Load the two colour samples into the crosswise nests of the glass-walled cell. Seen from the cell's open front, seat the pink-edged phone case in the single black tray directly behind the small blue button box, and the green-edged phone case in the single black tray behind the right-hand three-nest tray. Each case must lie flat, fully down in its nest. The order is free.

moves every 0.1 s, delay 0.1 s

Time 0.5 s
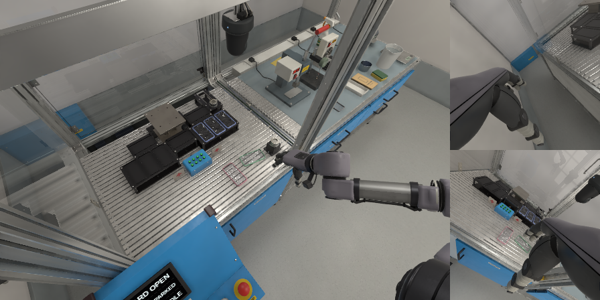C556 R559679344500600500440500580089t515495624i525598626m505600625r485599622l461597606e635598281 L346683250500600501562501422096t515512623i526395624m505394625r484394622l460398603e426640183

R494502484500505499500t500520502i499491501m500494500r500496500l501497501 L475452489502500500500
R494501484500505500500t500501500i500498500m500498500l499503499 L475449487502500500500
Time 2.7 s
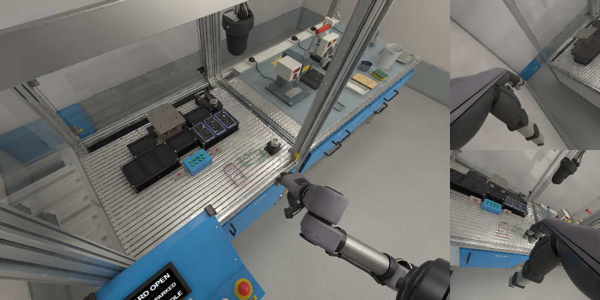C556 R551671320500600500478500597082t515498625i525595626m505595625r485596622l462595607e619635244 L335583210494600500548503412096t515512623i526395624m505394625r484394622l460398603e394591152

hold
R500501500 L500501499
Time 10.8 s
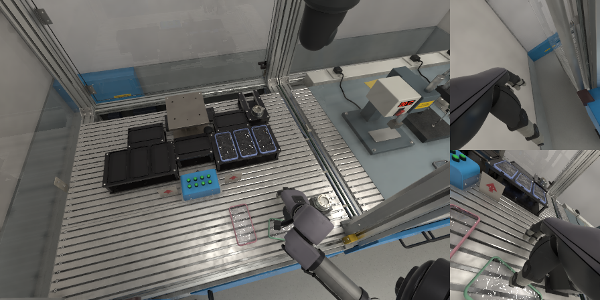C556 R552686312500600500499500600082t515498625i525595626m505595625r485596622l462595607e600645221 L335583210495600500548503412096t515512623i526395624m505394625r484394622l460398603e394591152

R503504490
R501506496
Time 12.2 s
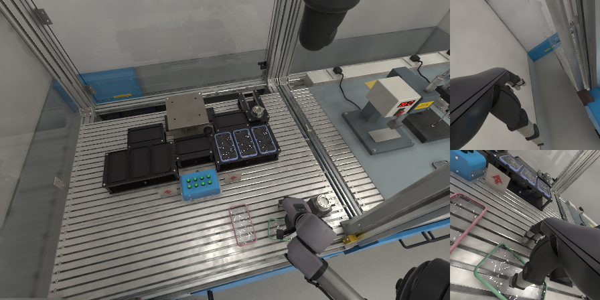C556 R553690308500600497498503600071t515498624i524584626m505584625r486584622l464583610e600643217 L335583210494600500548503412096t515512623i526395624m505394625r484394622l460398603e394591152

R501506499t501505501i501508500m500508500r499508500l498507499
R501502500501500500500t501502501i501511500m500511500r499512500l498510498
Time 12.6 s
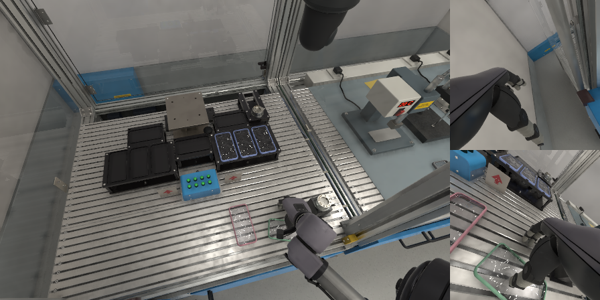C556 R553690308499600496498504600079t515498624i525593626m505592626r485593622l463592608e601643218 L335583210494600500548503412096t515512623i526395624m505394625r484394622l460398603e394591152

R500492500
R500486500t500499500
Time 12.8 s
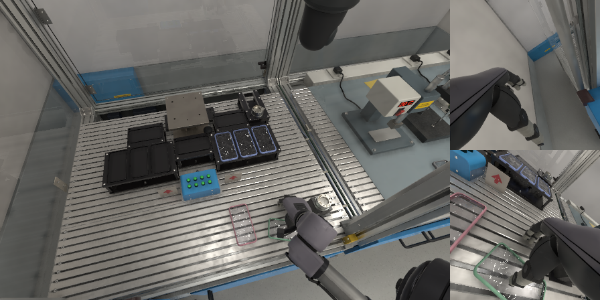C556 R553690308500600496498504600080t515499625i525594626m505595625r485595622l462594607e601643218 L335583210494600500548503412096t515512623i526395624m505394625r484394622l460398603e394591152

R501485495501502500500
R504492486502507500500
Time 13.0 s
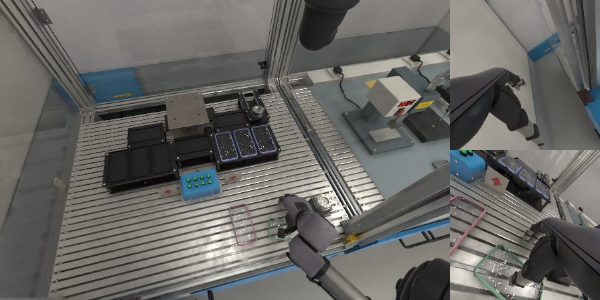C556 R553687308499600497498503600080t515499625i525595626m505595625r485596622l462594607e602643218 L335583210494600500548503412096t515512623i526395624m505394625r484394622l460398603e394591152

R505498477502510499500
R504502475502510499500
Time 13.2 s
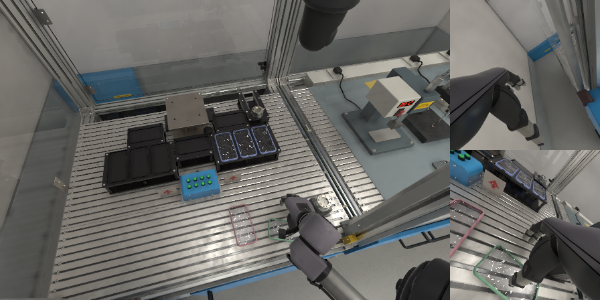C556 R555685304499600499504501600081t515498625i525595626m505595625r485596622l462594607e597642210 L335583210495600500548503412096t515512623i526395624m505394625r484394622l460398603e394591152

R504501481501508500500
R503501491501505500500
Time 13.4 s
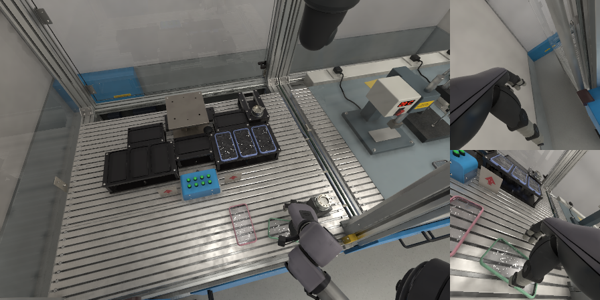C556 R555685299500600500511500599081t515498625i525595626m505595625r485596622l462594607e592640203 L335583210494600500548503412096t515512623i526395624m505394625r484394622l460398603e394591152

hold
hold
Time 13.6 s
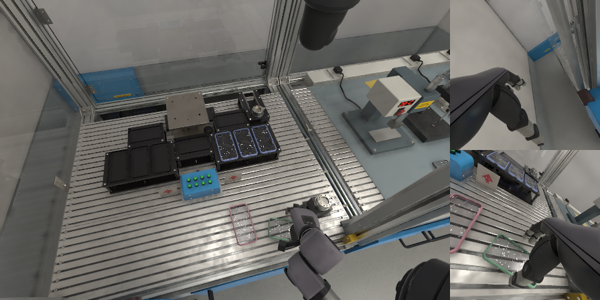C556 R556685298500600500514500599081t515498625i525595626m505595625r485596622l462594607e591640202 L335583210494600500548503412096t515512623i526395624m505394625r484394622l460398603e394591152

hold
R500500500
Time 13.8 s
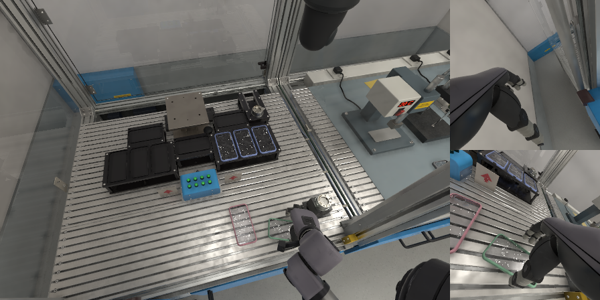C556 R556685298500600500514500599081t515498625i525595626m505595625r485596622l462594607e591640201 L335583210494600500548503412096t515512623i526395624m505394625r484394622l460398603e394591152

hold
R500504500
R500511500
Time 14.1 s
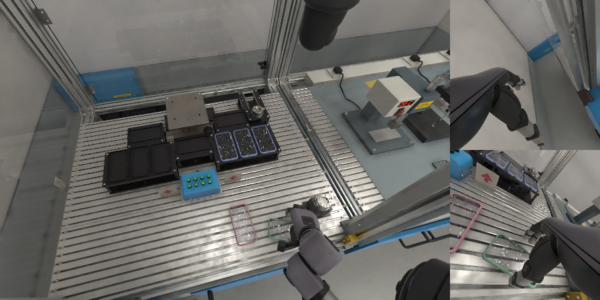C556 R556685298500600500514500599081t515498625i525595626m505595625r485596622l462594607e591640201 L335583210494600500548503412096t515512623i526395624m505394625r484394622l460398603e394591152

R500516500
R500514499
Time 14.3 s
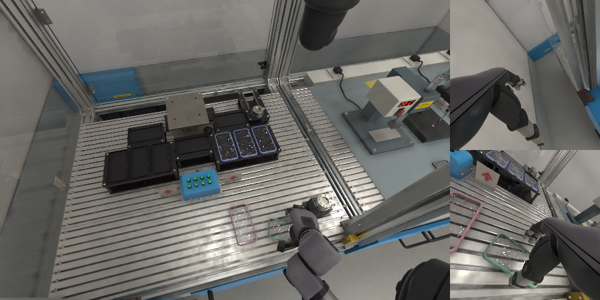C556 R556688298500600500514500599081t515498625i525595626m505595625r485596622l462594607e591640201 L335583210494600500548503412096t515512623i526395624m505394625r484394622l460398603e394591152

R500510499t500502500i500498500m500497500r500497500l502490502
R500505500t500505500i499494500m500494500r501494500
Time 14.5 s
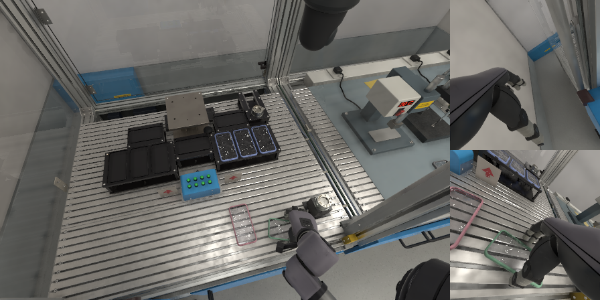C556 R556691298500600500514500599081t515498625i525595626m505595625r485596622l462594607e591640201 L335583210494600500548503412096t515512623i526395624m505394625r484394622l460398603e394591152

R500503500t500509500i499491500m500491500r501491500
Rt500510500i499491500m500495500r500495500
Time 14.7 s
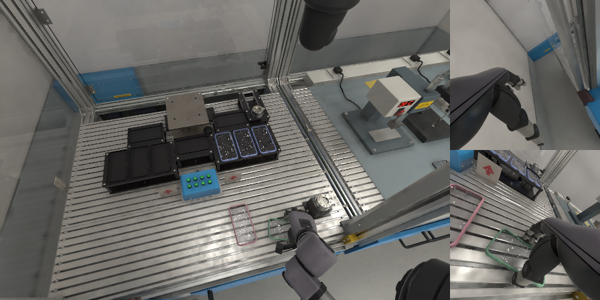C556 R556691298500600500514500599077t515500625i525592626m505592625r485593622l464586609e591640201 L335583210494600500548503412096t515512623i526395624m505394625r484394622l460398603e394591152

Rt500503500i500496500m500495500r500495500
Ri500500499m500499500r500495500l500499500
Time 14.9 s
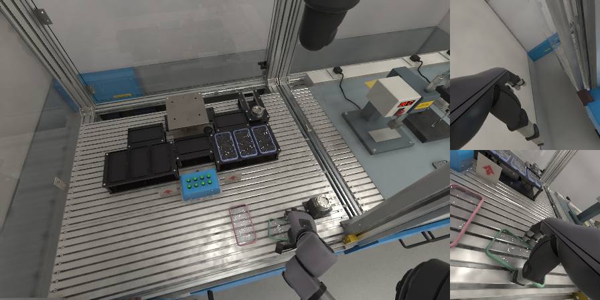C556 R556692298500600501514499599067t515505625i524587626m505588625r486587622l464584609e591640201 L335583210494600500548503412096t515512623i526395624m505394625r484394622l460398603e394591152

R500501500t500506500i500497500m500498500
Rt500513500i500495500m500497500r500499500
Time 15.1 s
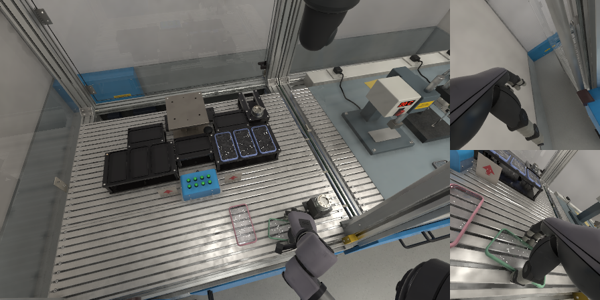C556 R556692298500600501514499599068t515504625i524587625m505587625r486586622l464583609e591640201 L335583210494600500548503412096t515512623i526395624m505394625r484394622l460398603e394591152

Rt500515500i500494501r500499500
R500497500t500516499i499492500m500495499l500499500
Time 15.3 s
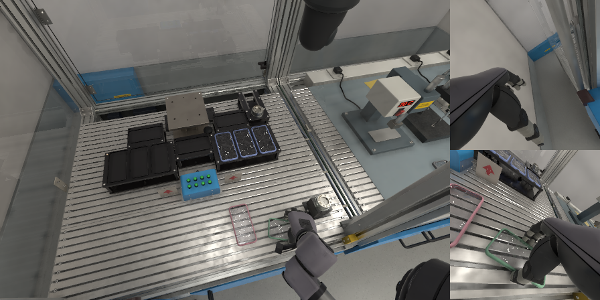C556 R556692298500600501514499599066t515506625i524587625m505587625r486586622l464583609e591640201 L335583210494600500548503412096t515512623i526395624m505394625r484394622l460398603e394591152

R500489501l500498500
R499478505500499500500t501514499
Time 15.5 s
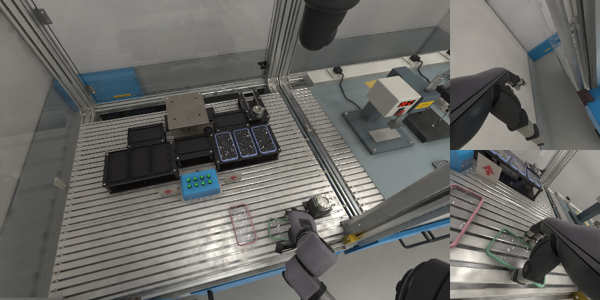C556 R556690298500600500514500599065t515506625i524587626m505587625r486586622l465582609e591640202 L335583210494600500548503412096t515512623i526395624m505394625r484394622l460398603e394591152

R496469512500498500500m500495500
R490467522500497500500
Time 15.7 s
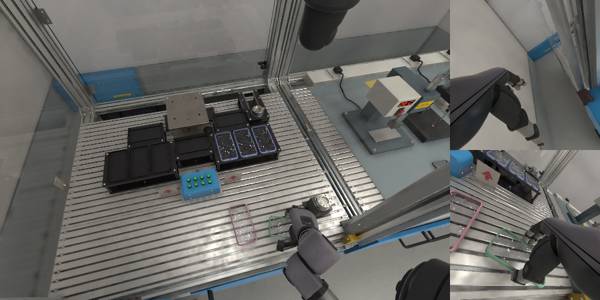C556 R555684300500600500513500599065t515506624i524586626m505587625r486586622l465581609e592641204 L335583210494600500548503412096t515512623i526395624m505394625r484394622l460398603e394591152

R484471536500496500500
R480475545500495500500
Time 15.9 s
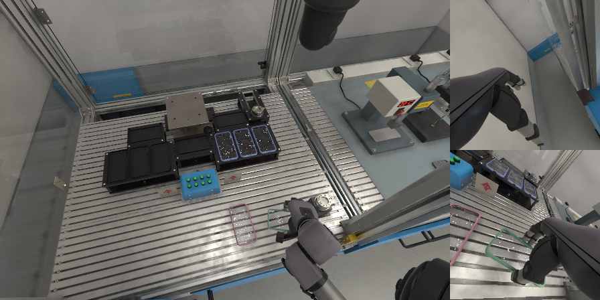C556 R552678307500600500510500599065t515506624i524586626m505587625r486586622l465581609e591646213 L335583210494600500548502412096t515512623i526395624m505394625r484394622l460398603e394591152

R479477550500495500500
R479481550500495500500
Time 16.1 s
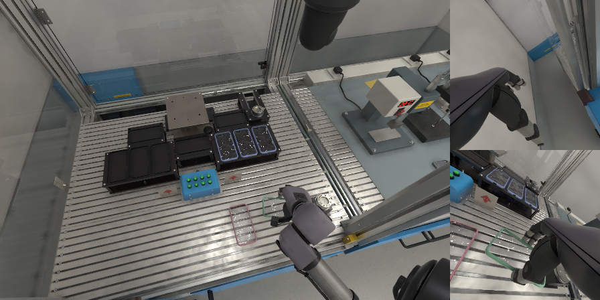C556 R549674314500600500507500600065t515506624i524586626m505587625r486586622l465581609e591649221 L335583210494600500548503412096t515512623i526395624m505394625r484394622l460398603e394591152

R478484550500495500500
R477488551500495500500
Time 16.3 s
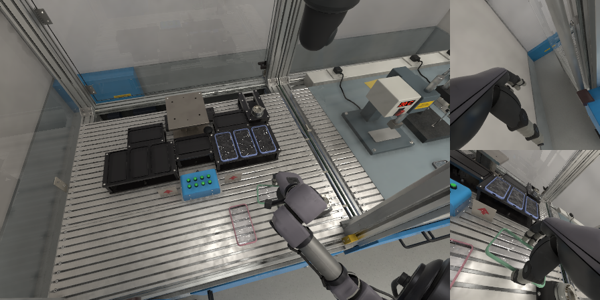C556 R543670327500600500503500600065t515506624i524586626m505587625r486586622l465581609e588653242 L335583210494600500548502412096t515512623i526395624m505394625r484394622l460398603e394591152

R476493552500495500500
R475497552501495500500
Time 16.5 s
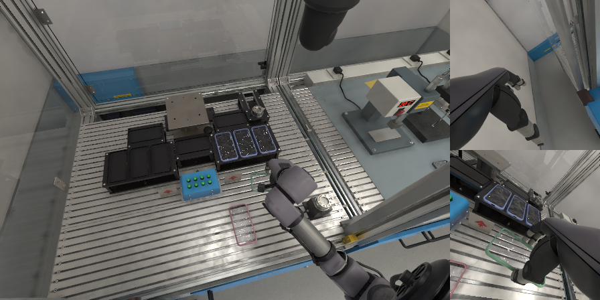C556 R540668336500600500500500600065t515506624i524586626m505587625r486586622l465581609e586653249 L335583210494600500548503412096t515512623i526395624m505394625r484394622l460398603e394591152

R475499551501495500500
R475500552501495500500
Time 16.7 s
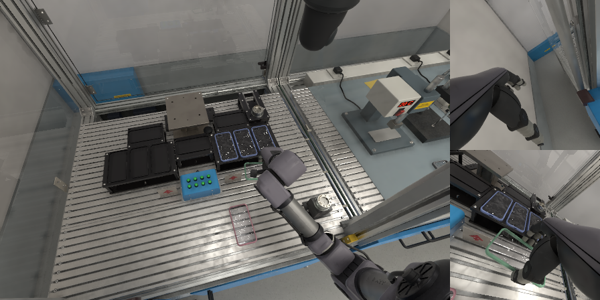C556 R535668347500600500496500600065t515506624i524586626m505587625r486586622l465581609e581653259 L335583210494600500548502412096t515512623i526395624m505394625r484394622l460398603e394591152

R475500552501495500500
R476500551501495500500
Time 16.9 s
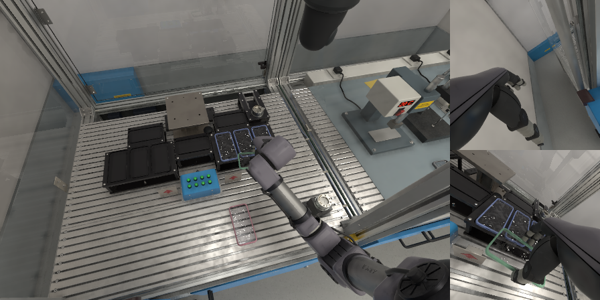C556 R528668360500600500492500600065t515506624i524586626m505587625r486586622l465581609e571651273 L335583210494600500548503412096t515512623i526395624m505394625r484394622l460398603e394591152

R476500550501495500500
R475500551501494500500
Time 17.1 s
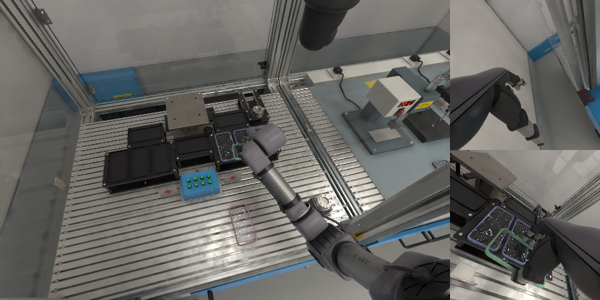C556 R523667371500600500488500599065t515506624i524586626m505587625r486586622l465581609e564648281 L335583210494600500548502412096t515512623i526395624m505394625r484394622l460398603e394591152

R475501551501495500500
R475501553501495501500
